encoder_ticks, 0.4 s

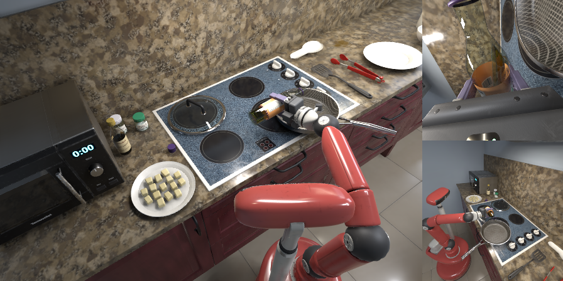R joints -30 -17 -12 98 59 37 20, 463 233 1034, 62 77 -16, 0 -20 -98, 61. Torso joints 172. Camera -334 224 1686, 64 23 -73, 24 -97 -9
1709,1860,1915,3160,2721,2470,2274,61,172

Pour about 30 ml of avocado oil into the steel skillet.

1708,1861,1911,3162,2743,2474,2304,51,172
